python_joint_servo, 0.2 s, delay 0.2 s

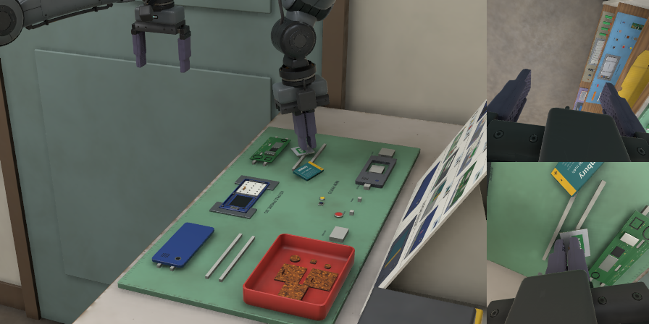R joints 54 52 -97 93 -60 -30 -87, 370 -338 34, 0 -14 -99, -58 81 -12, 7. L joints 14 -7 -27 85 -2 -101 30, 463 17 126, 0 0 -100, 0 -100 0, 94. Torso joints 623. Base. Camera -965 -754 661, 83 34 -43, 37 -93 -2
right.servo_j([0.943, 0.900, -1.689, 1.629, -1.055, -0.523, -1.521])
right.gripper.move(0.007)
left.servo_j([0.238, -0.131, -0.472, 1.491, -0.031, -1.761, 0.519])
left.gripper.move(0.094)
torso.move(0.623)
base.move(0.000, 0.000, 0.000)

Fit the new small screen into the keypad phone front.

right.servo_j([0.940, 0.897, -1.689, 1.623, -1.050, -0.523, -1.520])
right.gripper.move(0.008)
